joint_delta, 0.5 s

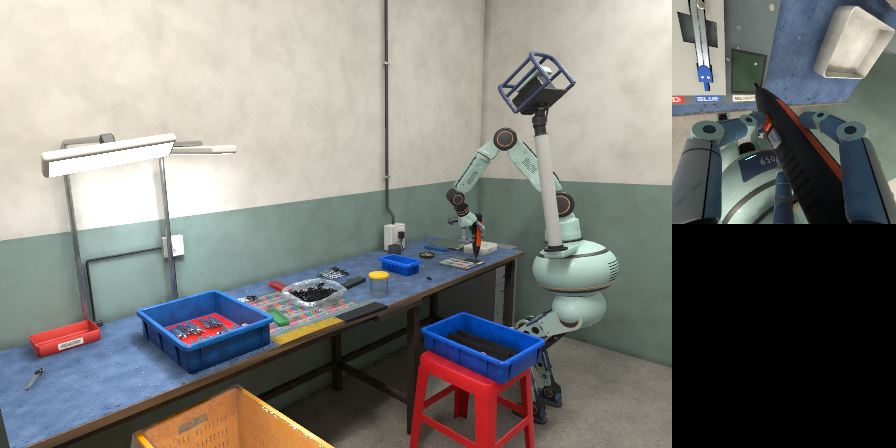R joints -26 23 115 -31 61 156, 331 63 140, -17 -51 -84, -24 -81 54, 44, tips 0 -32 146, 25 13 147, -26 14 147. Torso joints 186. Base. Camera -811 2046 622, 73 -66 -18, -67 -74 -3

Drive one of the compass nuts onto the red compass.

R450504448532559507485t500500500i492499498m508499498 B500500500
